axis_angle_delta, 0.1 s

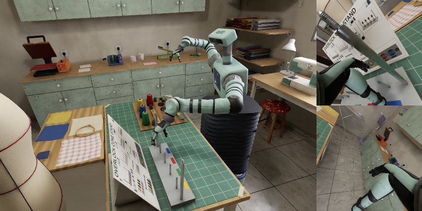R 400 -399 1142, 0 -1 -100, 91 -42 0, 81, tips 13 -10 103, 18 89 104, 3 90 105. L 529 548 978, 0 0 -100, -72 -69 0, 81, tips 13 8 104, 18 -88 104, 5 -84 106. Base. Camera 488 1316 1607, 5 -88 -48, -100 -3 -4

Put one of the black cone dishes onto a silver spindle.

right position: 0.0 0.0 0.0; rotation: 1.00 0.04 -0.05 0.1
left position: 0.0 0.0 0.0; thumb: 0.0 0.2 -0.1; index: 0.3 -0.2 0.0; middle: 0.0 -0.6 -0.1
base: 0.0 0.0 0.0
